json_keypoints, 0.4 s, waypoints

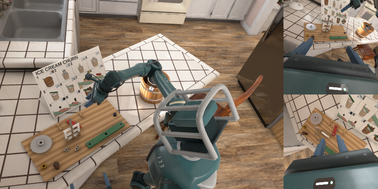R 507 -210 267, 54 11 -83, 20 -98 0, 37. L 357 166 298, 44 -77 -45, -84 -53 9, 110. Base. Camera 227 438 1150, 3 -66 -75, -97 -21 15
{"right": {"points": [441.8, -223.8, 367.3, 501.3, -182.4, 267.4, 512.9, -238.6, 267.6]}, "left": {"points": [303.8, 258.5, 352.8, 302.1, 130.9, 304.4, 411.4, 200.3, 292.1]}, "base": [0.0, 0.0, 0.000]}

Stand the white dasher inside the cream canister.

{"right": {"points": [496.4, -144.6, 363.3, 560.3, -105.3, 265.4, 570.0, -161.8, 265.9]}, "left": {"points": [303.7, 258.5, 352.7, 302.0, 130.9, 304.4, 411.2, 200.2, 292.0]}, "base": [-0.1, 0.0, 0.000]}
